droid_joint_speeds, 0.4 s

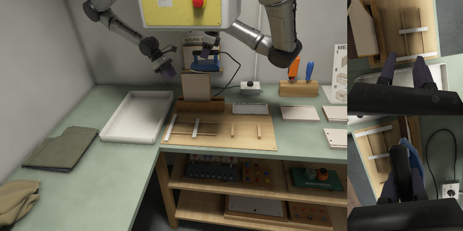R joints 25 15 -68 122 42 -98 -19, 257 53 322, -12 32 -94, 98 21 -5, 25. L joints 50 65 -127 137 13 -30 6, 130 186 258, -5 -56 -83, -100 9 0, 34. Torso joints 668. Base. Camera -798 -334 778, 70 41 -58, 42 -90 -13

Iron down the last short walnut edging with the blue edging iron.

[-0.02, -0.24, -0.12, -0.27, -0.11, 0.09, 0.03, 1.00, 0.00, 0.00, 0.00, 0.00, 0.00, 0.00, 0.00, 0.64, 0.000, 0.000, 0.000, 0.000]
